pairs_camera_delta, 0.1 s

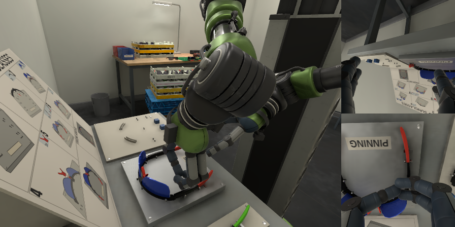R 19 136 368, -10 91 40, 55 38 -74, 0, tips 0 -5 128, 12 4 130, -12 6 131. L 114 60 506, -83 42 36, -14 47 -87, 126, tips 0 75 145, 12 -74 147, -12 -74 147. Base. Camera 313, 4 -90 -43

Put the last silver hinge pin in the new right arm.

R: position x=-2 y=+1 z=-1 rotation rx=+3.0 ry=-10.4 rz=-4.6 thumb thumb_x=+0 thumb_y=+4 thumb_z=-2 index index_x=+0 index_y=-2 index_z=-1 middle middle_x=+0 middle_y=-5 middle_z=-3 | L: position x=+0 y=+0 z=+0 rotation rx=-0.1 ry=+0.0 rz=-0.1 | base forward=+0 left=+0 turn_left=+0.0
